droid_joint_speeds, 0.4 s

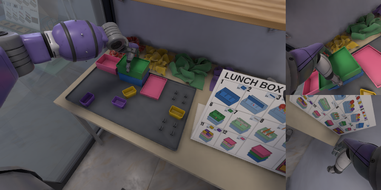R joints -12 147 23 132 114 -78 71, 259 -273 281, -79 -25 -56, 60 -48 -64, 46, tips 15 16 124, 21 78 125, 4 78 125, -12 79 122. L joints 85 54 -78 86 51 -48 42, 599 288 112, 1 -1 -100, -100 1 -1, 67, tips 15 9 123, 15 -100 125, 6 -45 63, -10 -43 56. Torso joints 468. Base. Head 24 54. Camera 134 29 566, 54 24 -81, 41 -91 0

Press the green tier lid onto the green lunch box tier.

[0.01, -0.01, -0.01, 0.02, -0.01, 0.00, 0.01, 0.52, 0.000, 0.000, 0.000, 0.000, 0.000, 0.000, 0.000, 0.000, 0.000, 0.000, 0.000, 0.000, 0.03, 0.04, 0.03, 0.08, 0.02, -0.07, 0.00, 0.46, 0.000, 0.000, 0.000, 0.000, 0.000, 0.000, 0.000, 0.000, 0.000, 0.000, 0.000, 0.000, 0.000, 0.000, 0.000, 0.000, 0.00, 0.00]
